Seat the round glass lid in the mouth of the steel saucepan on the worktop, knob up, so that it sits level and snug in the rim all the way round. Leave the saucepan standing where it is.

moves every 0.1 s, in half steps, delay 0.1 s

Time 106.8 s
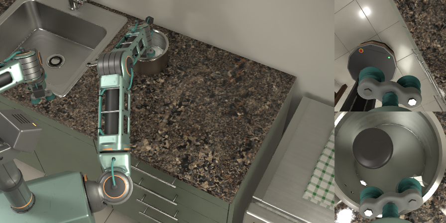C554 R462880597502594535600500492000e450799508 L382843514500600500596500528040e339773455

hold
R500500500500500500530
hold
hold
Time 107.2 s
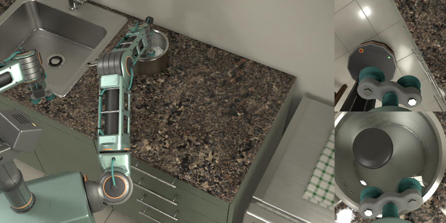C554 R462880597502594535600500492000e450799508 L382843514500600500596500528040e340773455

hold
hold
R500496497
R500488494
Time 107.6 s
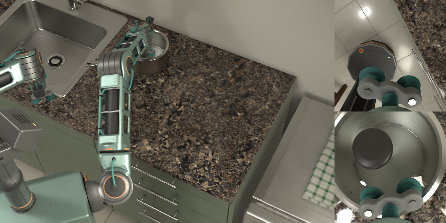C554 R462880597502594535600500492040e449799508 L382843514500600500596500528040e340773455

R499474487
R498460480
R497444470
R496432460
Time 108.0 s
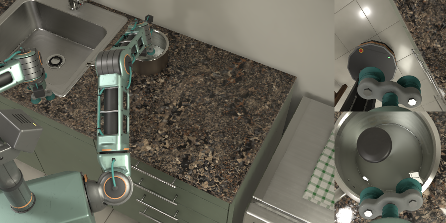C554 R462875595502594535600500492040e449794505 L382843514500600500596500528040e340773455

R493424449499498501500
R493422440
R493428440
R495438445
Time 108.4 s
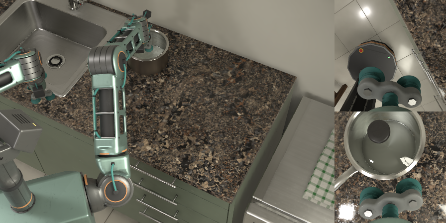C554 R461859584502594535600501493040e446779495 L382843514500600500596500528040e340773455

R494454456
R497468467
R499482482
hold
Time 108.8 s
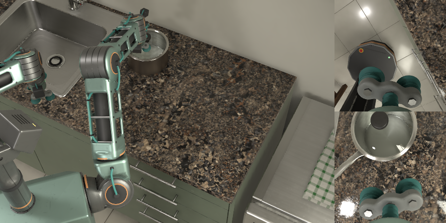C554 R460849574502594535600501493040e444769485 L382843514500600500596500528040e340773455

hold
hold
hold
hold
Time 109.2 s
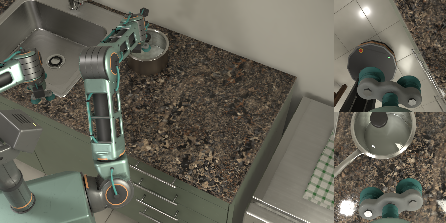C554 R460848573502594535600501493040e443768484 L382843514500600500596500528040e340773455

hold
hold
hold
hold
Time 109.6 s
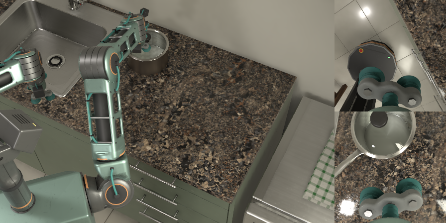C554 R460848573502594535600501493040e443769484 L382843514500600500596500528040e340773455

hold
hold
hold
hold
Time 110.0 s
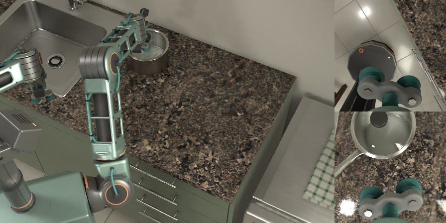C554 R460848573502594535600501493040e443769484 L382843514500600500596500528040e340773455

done
